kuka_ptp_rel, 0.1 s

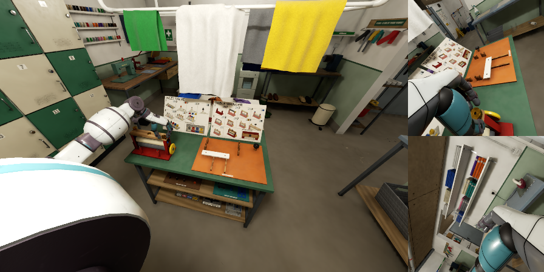R joints -29 20 50 136 53 -12 87, 396 -562 411, 91 39 15, 39 -92 3, 119, tips 21 -14 152, 30 130 154, 6 130 155. L joints 4 61 25 89 88 -77 -49, 522 683 196, -1 0 -100, -81 58 1, 31, tips 22 -32 153, 30 -83 154, 6 -84 154. Torso joints 541. Base. Head 37 39. Camera 133 52 750, 62 47 -63, 61 -79 0

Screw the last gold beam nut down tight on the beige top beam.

L: PTP_REL {A1 -1.69, A2 -0.82, A3 1.50, A4 2.17, A5 -3.32, A6 2.04, A7 6.54}
L: GRIP(31.8)
